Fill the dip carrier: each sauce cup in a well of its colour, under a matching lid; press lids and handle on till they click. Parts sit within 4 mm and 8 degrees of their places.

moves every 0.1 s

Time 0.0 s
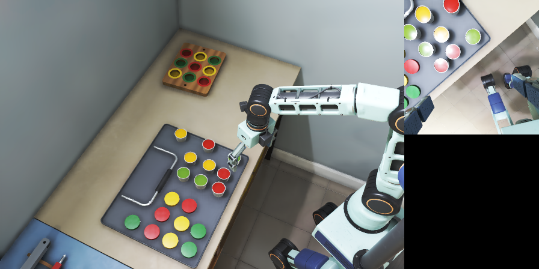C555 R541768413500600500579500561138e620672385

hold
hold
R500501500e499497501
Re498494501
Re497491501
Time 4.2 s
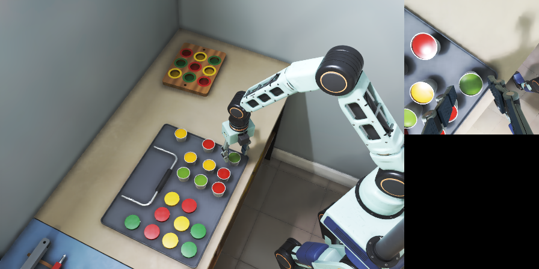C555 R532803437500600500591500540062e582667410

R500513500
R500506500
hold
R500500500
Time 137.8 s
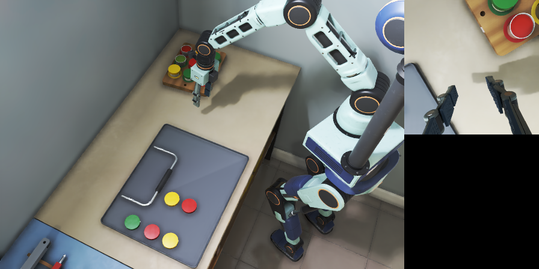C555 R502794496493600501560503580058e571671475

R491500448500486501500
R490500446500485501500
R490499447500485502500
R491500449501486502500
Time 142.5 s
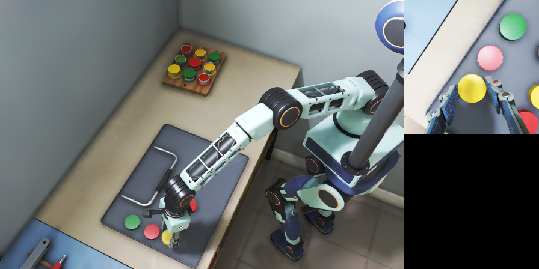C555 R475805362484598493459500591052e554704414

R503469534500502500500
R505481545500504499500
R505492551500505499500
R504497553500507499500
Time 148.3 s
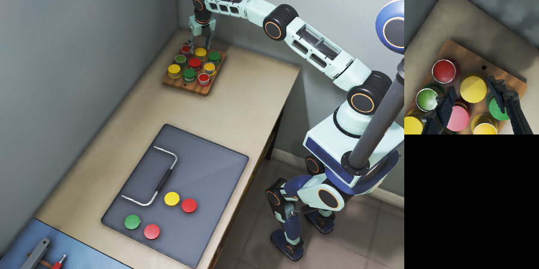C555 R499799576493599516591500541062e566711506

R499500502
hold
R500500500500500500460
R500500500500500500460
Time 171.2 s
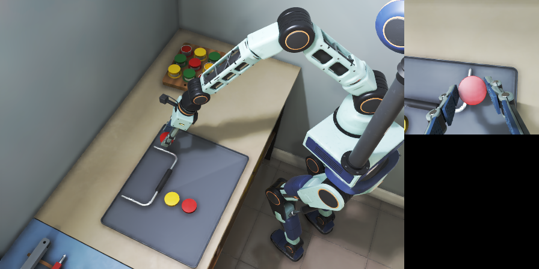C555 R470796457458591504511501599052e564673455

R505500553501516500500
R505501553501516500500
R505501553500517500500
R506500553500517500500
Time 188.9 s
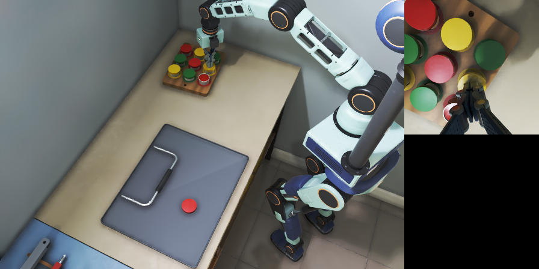C555 R510802553500600500591500541000e567694499

R501517500
R501519499
R500519500
R500519500
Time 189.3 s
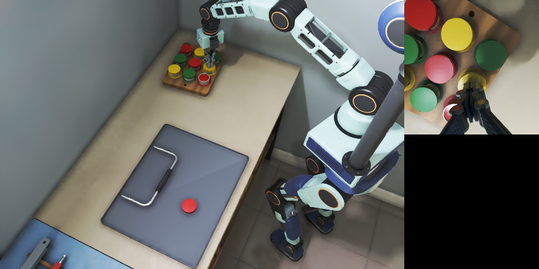C555 R510802553499600501591501541000e567695499

hold
hold
R501509500
R500498497499500499540
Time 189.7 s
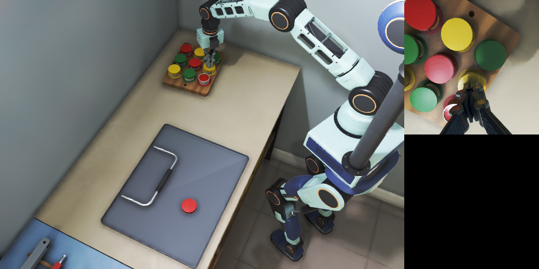C555 R510802553499600500591501541000e567694499

R499486485500500499540
R497477470500500500540
R495481457500500500540
R494494451500500500533
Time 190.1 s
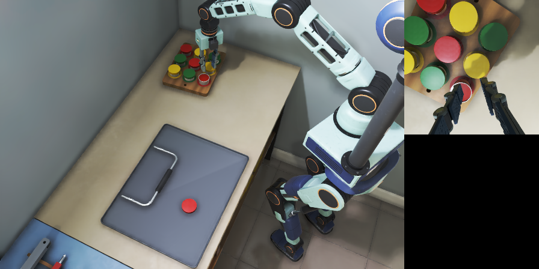C555 R509795541500600500591500541042e568685492

R494500448
R494499447
R494499448
R494500447
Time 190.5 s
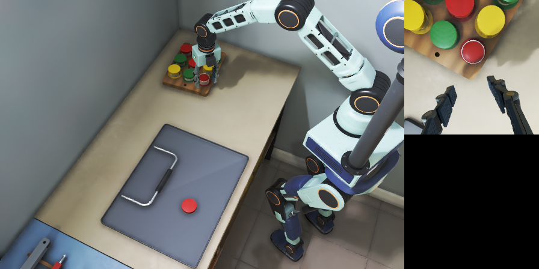C555 R506795518500600500591500541063e567677479

R495500447
R495500448
R494500448
R493500447
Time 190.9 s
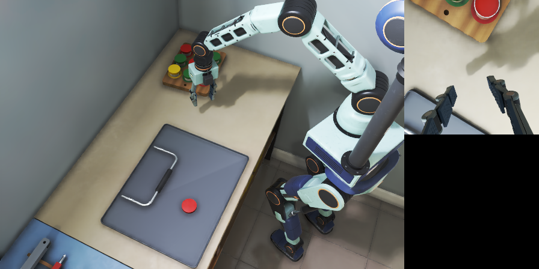C555 R503795495500600500591500541063e567672467

R494500447
R495500448
R494500449
R494500448
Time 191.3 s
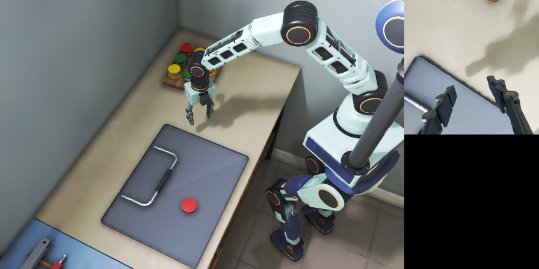C555 R500795475500600500591500541063e566671456

R494500447
R495500448
R495501448
R494501447
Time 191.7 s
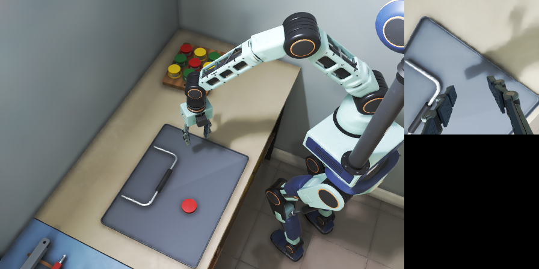C555 R497795449500600500591500541063e566671444

R494500447
R494500449
R494502448
R495504448
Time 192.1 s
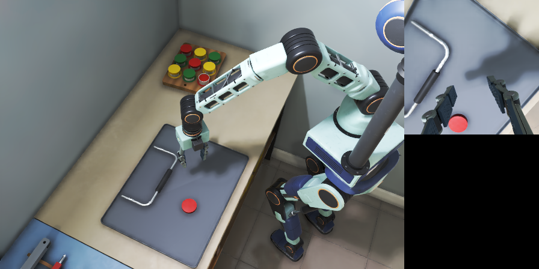C555 R494795425500600500591500541063e564675433

R495506448
R495509450
R495513452
R495514456
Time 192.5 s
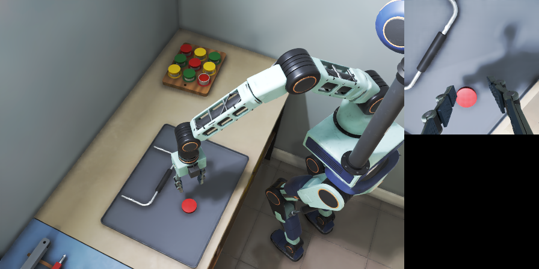C555 R492798406500600500591500541063e562682422

R496511466
R497506479
R499503490
hold
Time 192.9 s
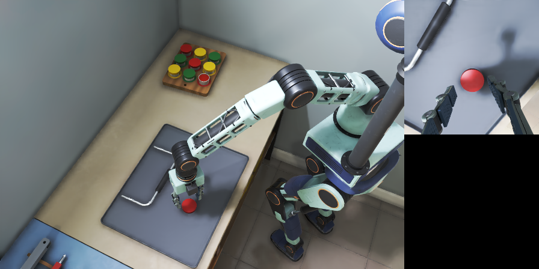C555 R490803393500600500591500541063e561688416

R500500500
hold
R500501500
R500506500
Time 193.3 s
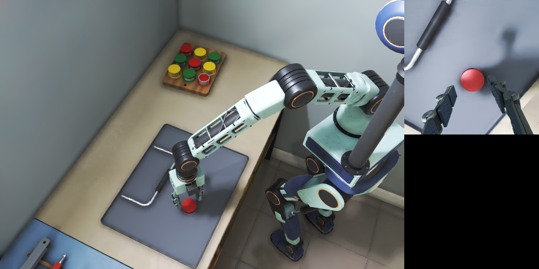C555 R490803393500600500591500541063e561688417

R500512500
R500517500
R501519501
R501516501
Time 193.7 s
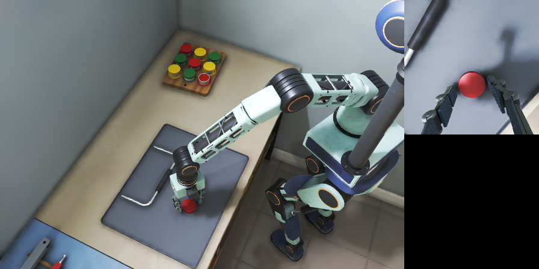C555 R490810393500600500591500541063e559691416

R500511500
R500506500
hold
hold
R500500500500500500487
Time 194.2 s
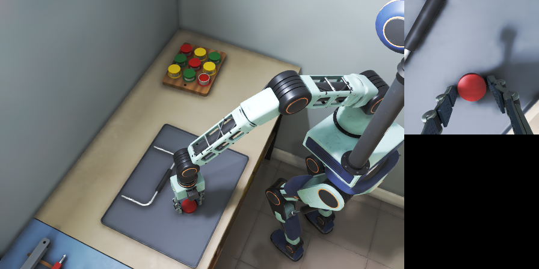C555 R490812393500600500591500541063e558693416

R500500500
hold
hold
hold
hold
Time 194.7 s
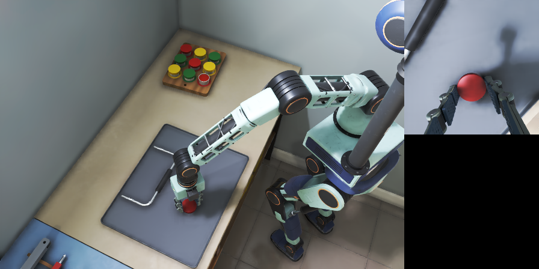C555 R490812393500600500591500541052e558693416

R500488500
R500475502
R501464510
R502461522
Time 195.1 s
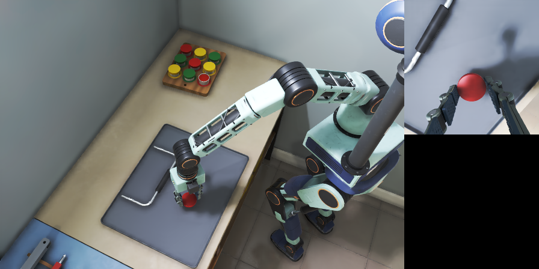C555 R491801396500600500591500541052e561687417

R502468538
R503482549
R504494555
R504499555
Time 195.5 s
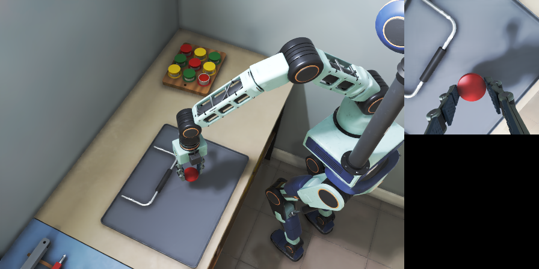C555 R492794414500600499591501541052e564676428

R504500556
R504500555
R505501557
R505501557
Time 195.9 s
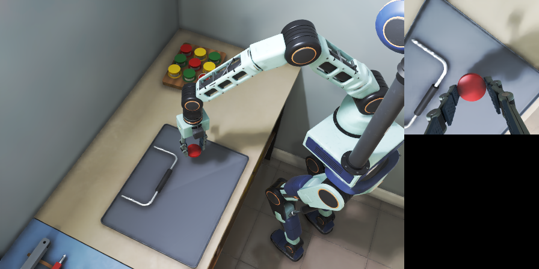C555 R495794442500600499591500541052e565672440

R505501557
R504500556
R504500555
R504501555
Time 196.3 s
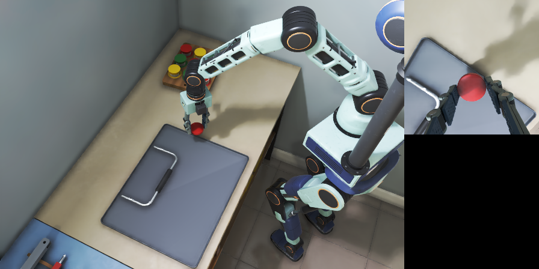C555 R497794466500600499591500541052e565671452

R504501557
R504500556
R504500556
R505501556
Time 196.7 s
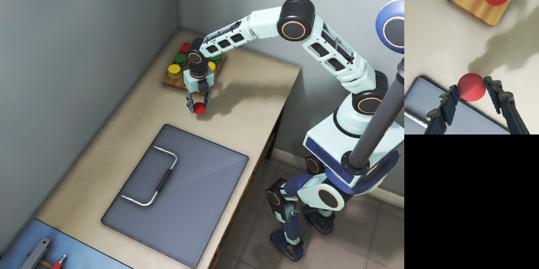C555 R500794491500600500591500541052e566673465

R505501556
R504501555
R504501556
R504501555
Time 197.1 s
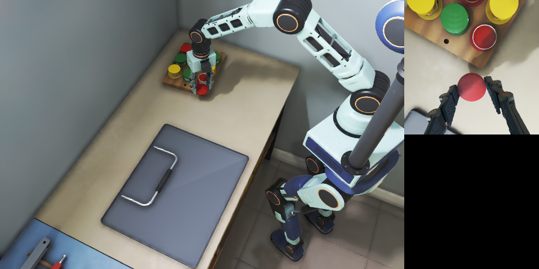C555 R502795516500600499591500541052e566678477

R505501553
R504500549
R503500538501501500500
R502500525
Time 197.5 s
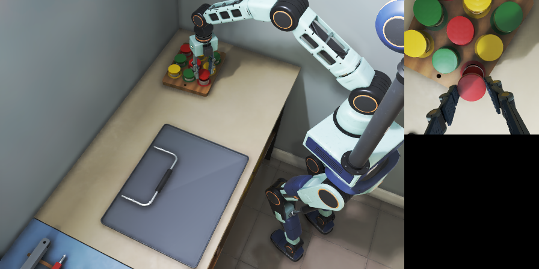C555 R504795535500600500592500540052e566685488

R501500512
hold
hold
hold
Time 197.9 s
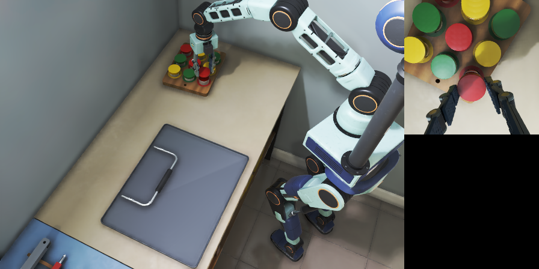C555 R504795537500600500592500540052e566686490

R500507499
R500513499
R500516499
R500514499
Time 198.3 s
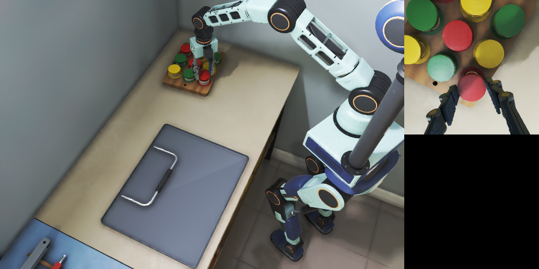C555 R504800537500600500592500540052e565688490

R500511500
R500509500500500500510
R500505500
hold
